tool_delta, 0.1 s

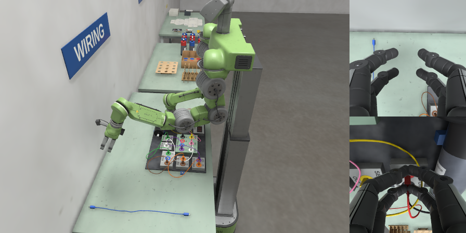R -17 1055 1365, 4 95 31, -100 1 8, 0, tips 18 -3 145, 18 6 146, -18 7 147, -18 -8 147. L -333 839 903, -40 91 3, 9 0 100, 30, tips 18 23 147, 18 -23 147, -18 -23 147, -18 23 146. Base. Camera 1925, 0 59 81, 100 0 0

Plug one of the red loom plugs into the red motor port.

R502499505t500536471i500450452m500449450r500552449 L500500500500500500501i500500500m500500500r500500500 B500500500
